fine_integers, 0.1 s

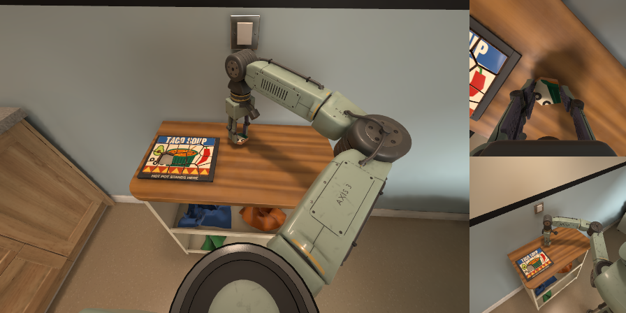R 740 51 901, 0 1 -100, 67 -74 -1, 46. Base. Camera 234 9 1341, 66 8 -75, 12 -99 0
74004,5097,90144,-29249,-11249,7,4623,0,0,0

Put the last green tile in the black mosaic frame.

72821,7477,91544,-29624,-10222,2,4188,2,-1,0
